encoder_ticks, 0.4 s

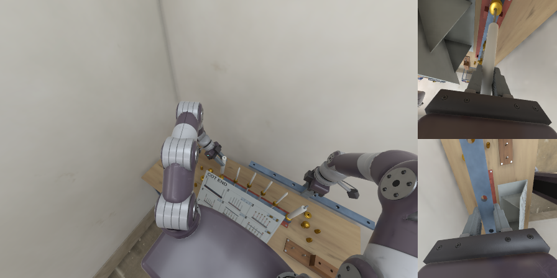R joints -2 14 28 98 0 40 -88, 433 -175 362, 0 0 -100, -100 1 0, 30. L joints 28 48 25 86 -128 -56 23, 436 221 243, 6 -71 -70, 100 8 0, 25. Torso joints 861. Base. Camera 8 44 974, 55 36 -76, 55 -84 0
2027,2211,2368,3161,2051,2501,1048,30,2364,2598,2334,3027,596,1409,2306,25,861,0,0,2048

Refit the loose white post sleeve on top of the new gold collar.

2028,2209,2367,3161,2053,2504,1046,0,2362,2693,2346,2960,623,1438,2265,0,861,0,0,2048
